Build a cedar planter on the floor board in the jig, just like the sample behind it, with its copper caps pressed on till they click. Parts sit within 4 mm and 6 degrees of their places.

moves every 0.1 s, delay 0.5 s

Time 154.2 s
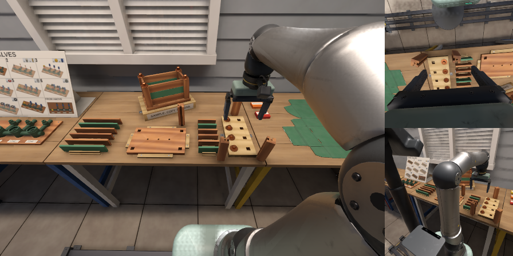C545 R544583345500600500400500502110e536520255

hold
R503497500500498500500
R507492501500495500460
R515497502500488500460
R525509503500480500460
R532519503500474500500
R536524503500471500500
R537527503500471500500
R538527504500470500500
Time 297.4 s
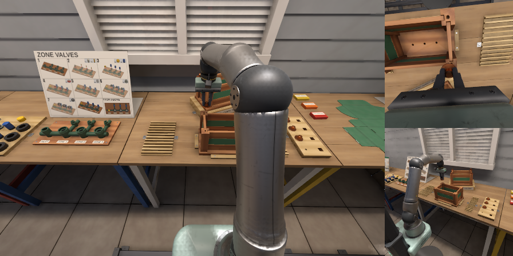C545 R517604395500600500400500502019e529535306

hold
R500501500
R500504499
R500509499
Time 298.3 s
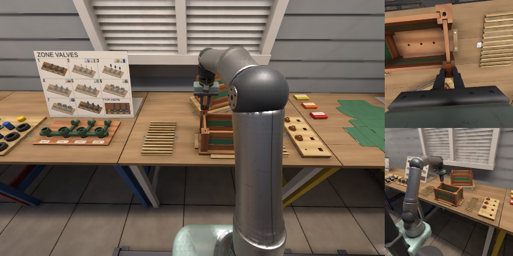C545 R516609395500600500400500502019e529535306

hold
R500503500
hold
hold
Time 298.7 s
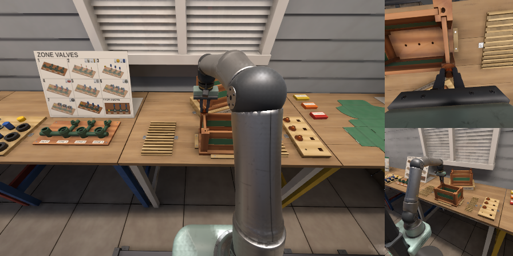C545 R516614395500600500400500502019e529536307

R500507500
R500510500
R500514500
R500517500
hold
R500516500
R500510500
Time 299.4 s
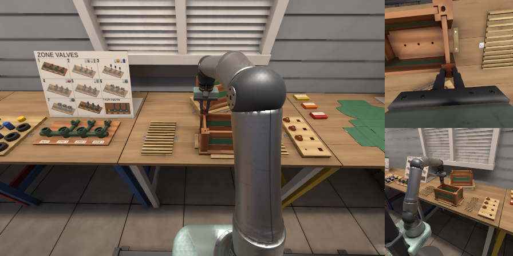C545 R516615395500600500400500502019e529536308

R500503500
R500502500
hold
hold
R500502500500500500521
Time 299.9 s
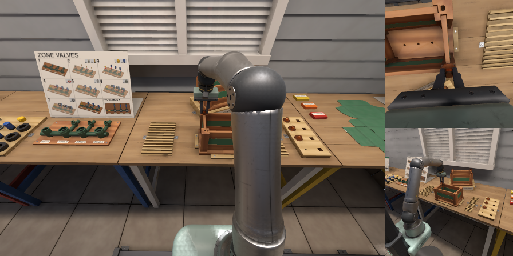C545 R516616395500600501400500502019e529536308

hold
hold
hold
R502495499
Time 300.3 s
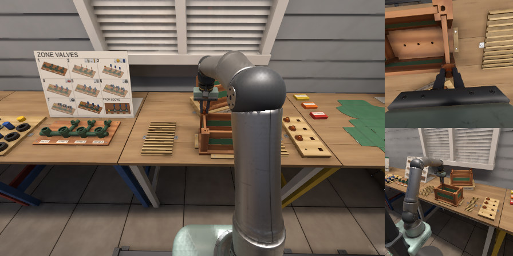C545 R516615395500600500400500502019e529536308

R504483499
R515473496
R532472492
R548480489
R557493486
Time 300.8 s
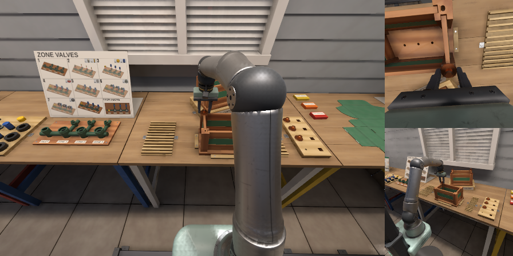C545 R516616395500600501400500502039e529536308

R562502484
R564506485
R562508485
R560509485
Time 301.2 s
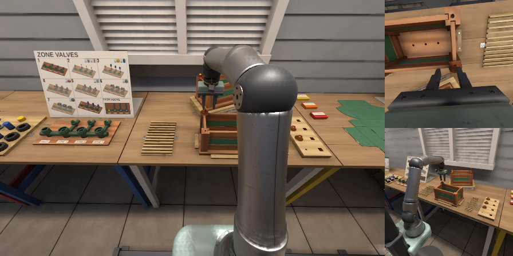C545 R523606393500600500400500502040e532533304

R551507488
R536505491
R520503495
R508501498
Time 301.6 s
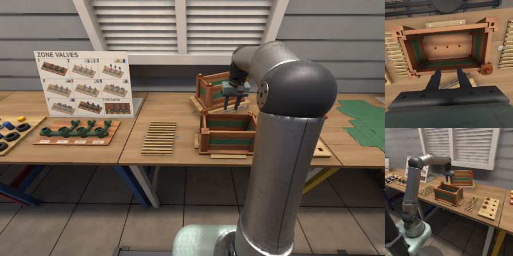C545 R550605386500600501400500502040e540530298

hold
hold
B500499500
B500493500
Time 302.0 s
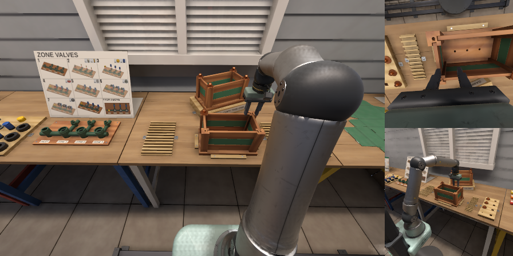C545 R571609381500600500400500502040e546530296

B500483500
B500472500
B500461500
R501500500 B500451500
B500444500
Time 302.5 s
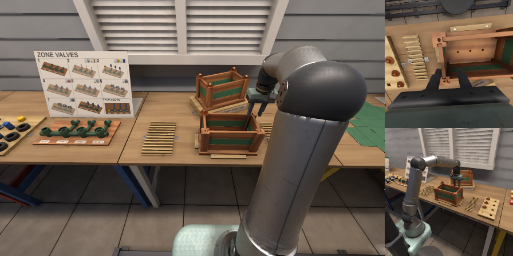C545 R573609380500600500400500502040e546530296

B500439501
B499437501
B499436500
B500437500
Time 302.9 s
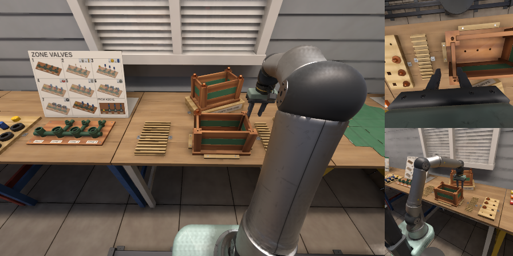C545 R573609380500600500400500502040e546529296

B500441500
B500447500
B500455500
B499465500
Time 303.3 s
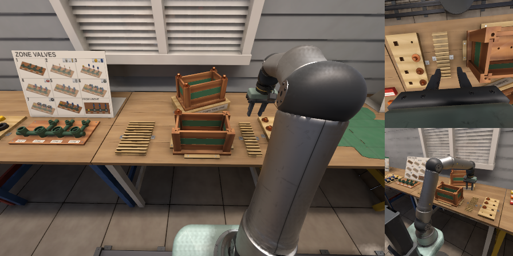C545 R573609380500600500400500502040e546530296

B500476500
B501487500
hold
hold
